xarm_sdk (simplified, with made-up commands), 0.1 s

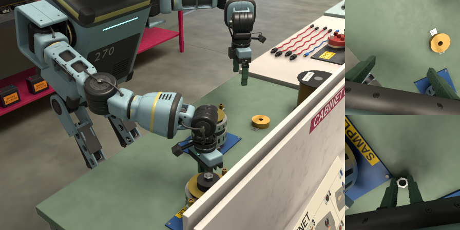R 661 -169 17, 1 0 -100, -94 33 -1, 21. L 501 271 153, 0 1 -100, 73 -68 -1, 110. Base. Camera 1194 -890 784, -58 64 -51, 76 65 -5
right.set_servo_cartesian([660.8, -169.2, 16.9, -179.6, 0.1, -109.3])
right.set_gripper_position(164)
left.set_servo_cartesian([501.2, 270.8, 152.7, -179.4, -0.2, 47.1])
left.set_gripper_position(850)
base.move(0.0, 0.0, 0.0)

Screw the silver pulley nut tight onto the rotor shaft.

right.set_servo_cartesian([660.0, -169.6, 15.1, -179.7, 0.1, -109.4])
right.set_gripper_position(0)
left.set_servo_cartesian([501.4, 270.8, 152.8, -179.4, -0.2, 47.1])
base.move(-0.1, 0.2, 0.0)
